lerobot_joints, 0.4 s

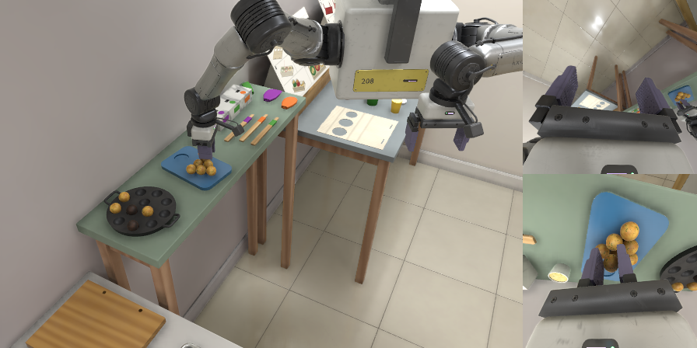R joints 124 18 122 132 -91 -38 -41, 207 -530 1000, 0 0 -100, 99 -15 1, 24. L joints 114 14 -97 90 114 -89 75, 493 -12 1230, 0 0 -100, 0 -100 0, 94. Torso joints 549. Base. Camera 1282 -386 1793, -77 1 -63, 1 100 0
{"right_j1.pos": 124.0, "right_j2.pos": 17.8, "right_j3.pos": 121.7, "right_j4.pos": 131.6, "right_j5.pos": -90.6, "right_j6.pos": -38.0, "right_j7.pos": -40.8, "right_grip.pos": 25, "left_j1.pos": 114.4, "left_j2.pos": 13.9, "left_j3.pos": -97.4, "left_j4.pos": 90.4, "left_j5.pos": 113.6, "left_j6.pos": -88.8, "left_j7.pos": 74.7, "left_grip.pos": 100, "t1.pos": 549.4, "forward.pos": 0.0, "left.pos": 0.0, "turn_left.pos": 0.0}

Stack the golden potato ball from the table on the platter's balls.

{"right_j1.pos": 122.9, "right_j2.pos": 18.9, "right_j3.pos": 123.0, "right_j4.pos": 131.0, "right_j5.pos": -88.6, "right_j6.pos": -37.5, "right_j7.pos": -42.4, "right_grip.pos": 39, "left_j1.pos": 114.4, "left_j2.pos": 13.9, "left_j3.pos": -97.4, "left_j4.pos": 90.4, "left_j5.pos": 113.6, "left_j6.pos": -88.8, "left_j7.pos": 74.7, "left_grip.pos": 100, "t1.pos": 549.4, "forward.pos": 0.0, "left.pos": 0.0, "turn_left.pos": 0.0}
